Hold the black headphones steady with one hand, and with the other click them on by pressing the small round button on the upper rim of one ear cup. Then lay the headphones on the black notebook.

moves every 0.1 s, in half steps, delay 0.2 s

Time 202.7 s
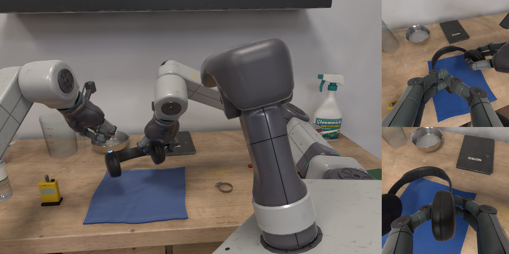C522 R473594440475582552590500544026t500478644i512520645m488522646e569576446 L442574420517574565597500474000t500506644i512497646m488497646e414580304

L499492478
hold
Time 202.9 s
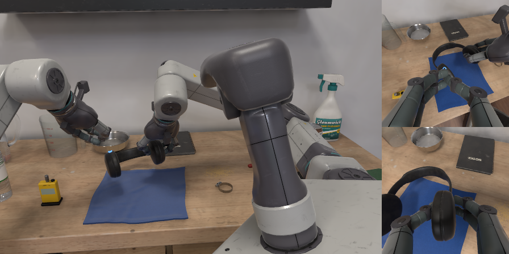C522 R473594440475582552590500544026t500478644i512520645m488522646e569576446 L441573415517574565597500475000t500506644i512497646m488497646e412580300

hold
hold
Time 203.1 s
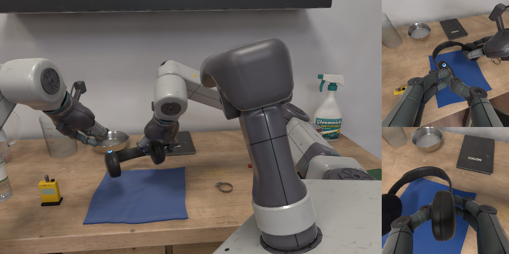C522 R473594440475582552590500544026t500478644i512520645m488522646e569576446 L441572412517574565597500474000t500506644i512497646m488497646e411581298

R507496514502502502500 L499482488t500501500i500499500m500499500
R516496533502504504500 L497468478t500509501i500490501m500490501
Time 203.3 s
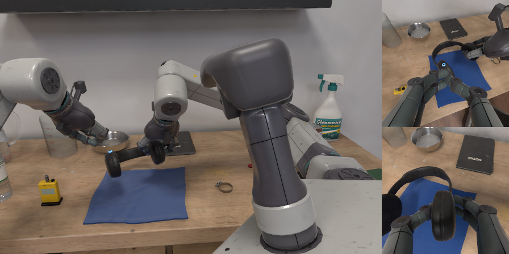C522 R473594440475582552590500543026t500478644i512520645m488522646e569576446 L441572412517574565597500474000t500506644i512497646m488497646e411580298

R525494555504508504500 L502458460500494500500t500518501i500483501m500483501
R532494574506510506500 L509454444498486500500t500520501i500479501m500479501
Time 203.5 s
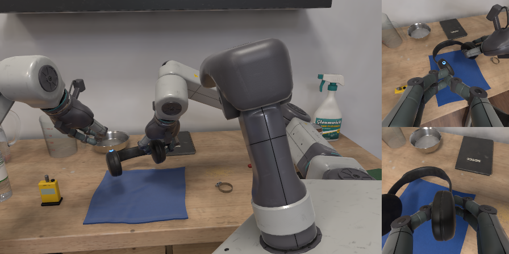C522 R473595442475581552590500543026t500478644i512520645m488522646e570576446 L440571411517574565597500474000t500506644i512497646m488497646e411580298

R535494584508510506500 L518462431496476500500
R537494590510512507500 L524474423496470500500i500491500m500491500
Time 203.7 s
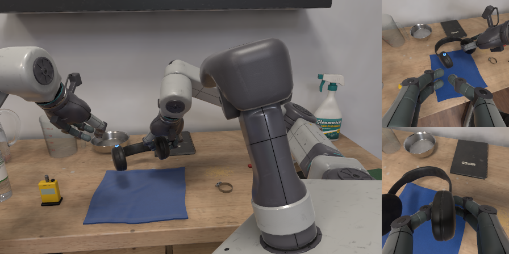C522 R477594450476580555592501540026t500478644i512520645m488522646e574577446 L441566406515574565597500478015t500518645i512486647m488486647e410578296

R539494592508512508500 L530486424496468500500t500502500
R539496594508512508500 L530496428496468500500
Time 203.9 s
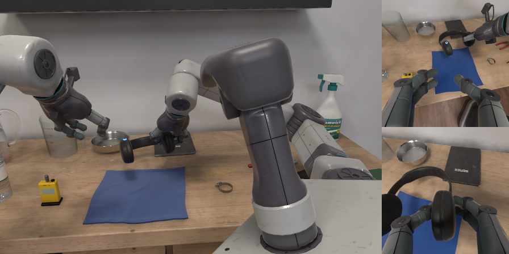C522 R481594460476578558593502536026t500478644i512520645m488522646e580578446 L443562398508575565599500488033t500526646i512476647m488476647e409575292

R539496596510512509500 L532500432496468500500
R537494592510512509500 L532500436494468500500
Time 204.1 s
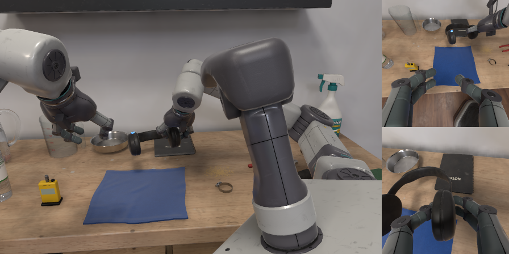C522 R485594471477576561595504532026t500478644i512520645m488522646e586579445 L446562390500576565600500500036t500527646i512474647m488474647e408572287

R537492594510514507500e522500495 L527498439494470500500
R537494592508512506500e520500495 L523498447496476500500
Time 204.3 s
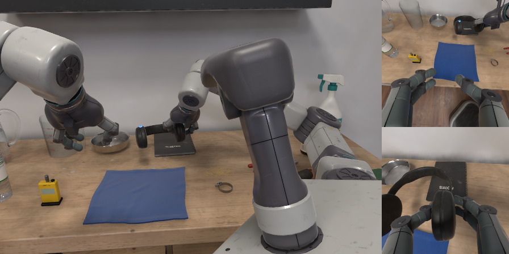C522 R489594482478573565596505528026t500478644i512520645m488522646e591580444 L449562383492577564599500512037t500527646i512474647m488474647e407570284

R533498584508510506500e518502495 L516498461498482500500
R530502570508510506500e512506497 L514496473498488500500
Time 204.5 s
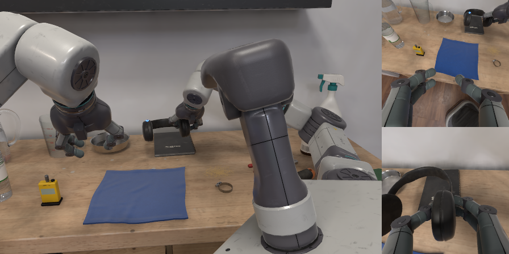C522 R493594492480571568597506523026t500478644i512520645m488522646e594580443 L451562377486578561597500523037t500527646i512474647m488474647e408567282

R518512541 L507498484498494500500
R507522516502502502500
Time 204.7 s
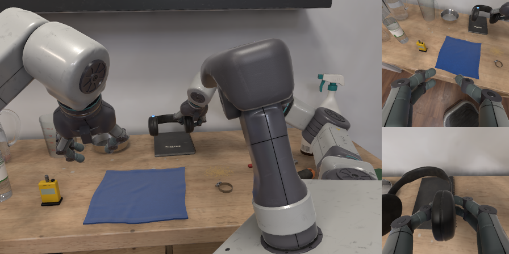C522 R497594502481569570598508519026t500478644i512520645m488522646e597580443 L453562373482578560596500529037t500527646i512474647m488474647e408565281

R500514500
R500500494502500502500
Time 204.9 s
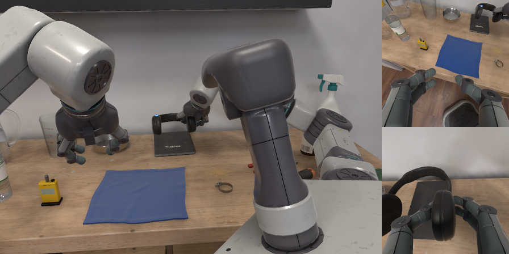C522 R498596505481568571598508518026t500478644i512520645m488522646e598581442 L454562372481579559595500530037t500527646i512474647m488474647e408564281

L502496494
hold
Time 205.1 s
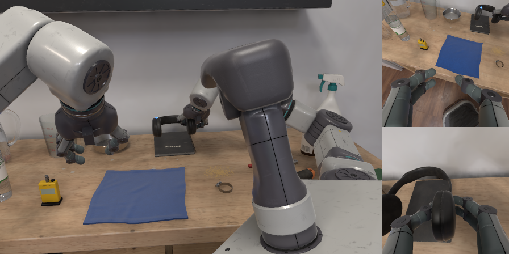C522 R498598506481567571598508518026t500478644i512520645m488522646e598582442 L453562372481579559595500530037t500527646i512474647m488474647e408564281

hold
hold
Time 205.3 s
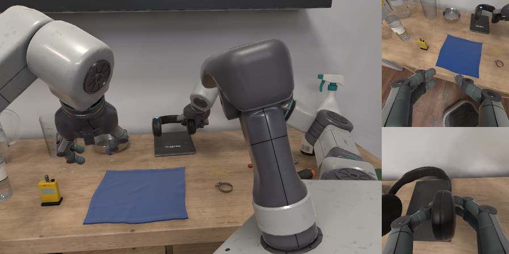C522 R498598506481567572598509518026t500478644i512520645m488522646e599582442 L453562372481579559595500530037t500527646i512474647m488474647e408564281

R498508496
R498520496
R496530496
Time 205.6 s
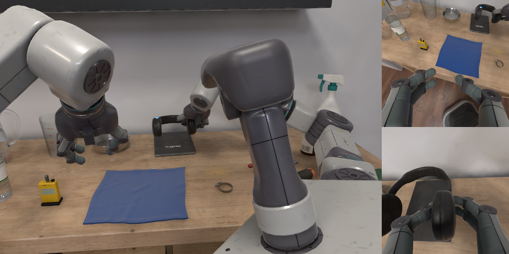C522 R498598506481567572598509518026t500478644i512520645m488522646e599582442 L453562372481579559595500530037t500527646i512474647m488474647e408564281

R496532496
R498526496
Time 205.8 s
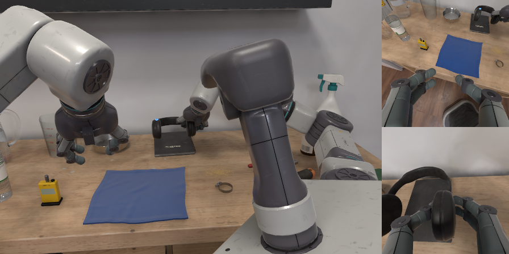C522 R498601506481567572598509518026t500478644i512520645m488522646e599583442 L453562372481579559595500530037t500527646i512474647m488474647e408564281

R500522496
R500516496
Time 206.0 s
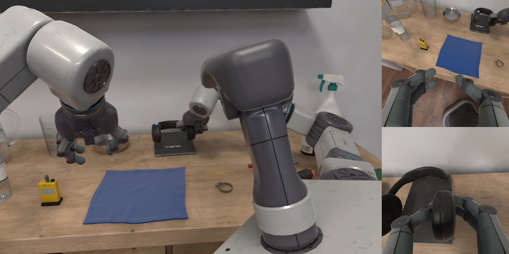C522 R498605506481567572598509518026t500478644i512520645m488522646e599584442 L453562372481579559595500530037t500527646i512474647m488474647e408564281

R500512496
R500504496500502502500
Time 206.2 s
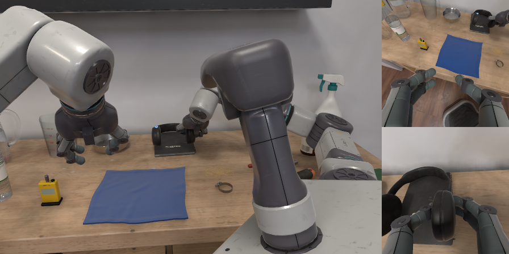C522 R497608506481567572598509518026t500478644i512520645m488522646e600584442 L453562372481579559595500530037t500527646i512474647m488474647e408564281

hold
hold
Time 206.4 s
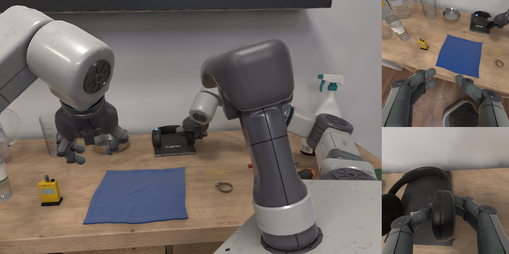C522 R497610505481567572598509518026t500478644i512520645m488522646e600585442 L453562372481579559595500530037t500527646i512474647m488474647e408564281

Rt500521491i500485495m500481493
Rt500507498i500495499m500493498
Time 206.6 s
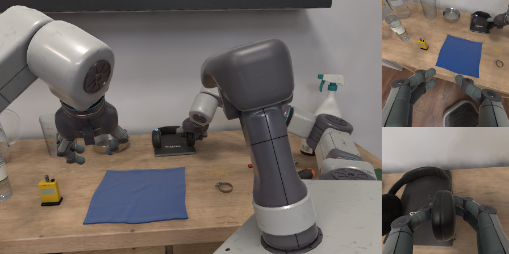C522 R497610505481567572598509517026t500478644i512520645m488522646e600585442 L453562372481579559595500530037t500527646i512474647m488474647e408564281

Rt500499500i500501500m500501500
Rt500499500i500501500m500501500
Rt500499500i500502500m500502500
Rt500499500i500502500m500502500
Rt500497500i500504500m500504500
R500498498500500498500i500503500m500503500
Ri500503500
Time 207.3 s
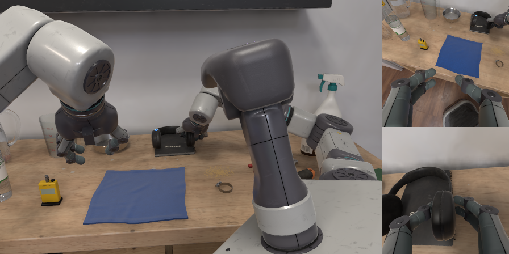C522 R497610505481567572598510517032t500475645i512523646m488525646e600585442 L453562372481579559595500530037t500527646i512474647m488474647e408564281

R500496496t500498500i500503500
R500492496t500497500i500504500m500502500
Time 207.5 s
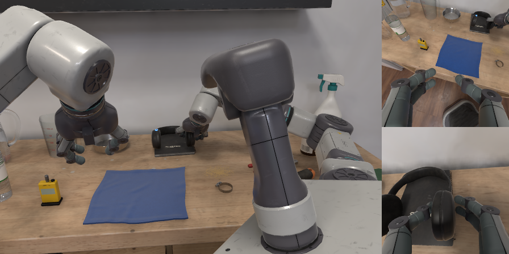C522 R497610505481567572598509517036t500473645i512525646m488527646e599585442 L453562372481579559595500530037t500527646i512474647m488474647e408564281

R502478494t500491500i500509500m500508500
R502464492t500489500i500510500m500510500
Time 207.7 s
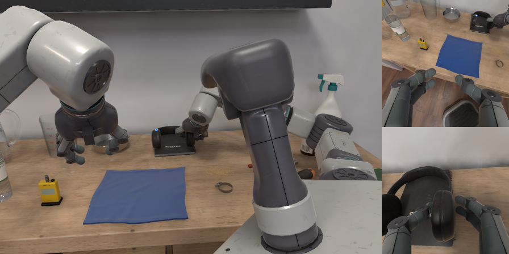C522 R497610505482567572598509517038t500472645i512527646m488528646e599585442 L453562372481579559595500530037t500527646i512474647m488474647e408564281

R503448486
R503436482
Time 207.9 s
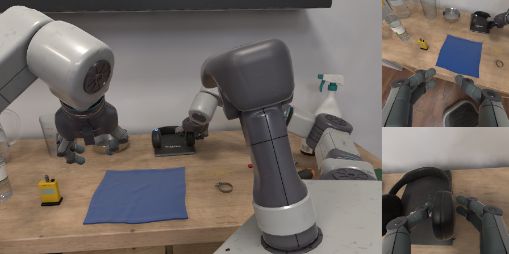C522 R497610505482567572598509517042t500470645i512529646m488529646e599584442 L453562372481579559595500530037t500527646i512474647m488474647e408564281

R505428476502498498500
R508426466502496496500
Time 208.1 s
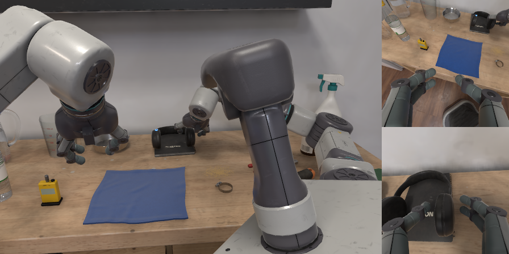C522 R498606505482567572598509517055t500463645i512535646m488535646e599584442 L453562372481579559595500530037t500527646i512474647m488474647e408564281

R511422455502494494500
R513422447502492492500e496476500
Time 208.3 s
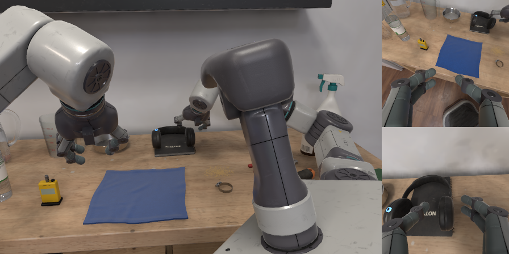C522 R498599503482567572598509517060t500461645i512537646m488538646e599582442 L453562372481579559595500530037t500527646i512474647m488474647e408564281

R513432451502492492500
R512442457500494492500
